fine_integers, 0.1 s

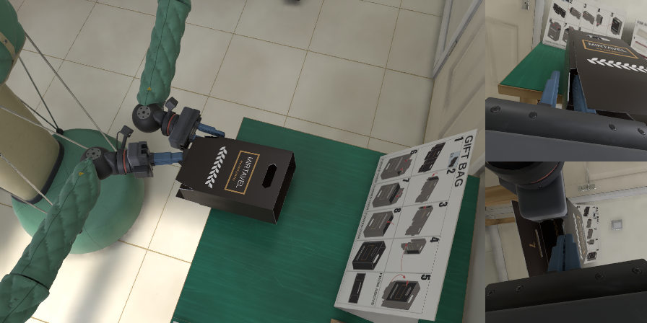R 606 -44 868, 93 35 -5, 2 10 99, 1. L 687 41 851, 100 -8 0, -8 -100 3, 22. Base. Camera 946 -470 1969, -14 38 -91, 96 27 -4
60571,-4355,86795,9680,15443,13789,81,68708,4132,85075,21720,-618,21629,2218,0,0,0

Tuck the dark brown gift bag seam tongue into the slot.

60619,-4354,86693,9672,15524,13673,0,67421,4465,85226,21335,-1451,21197,2214,3,-5,-2
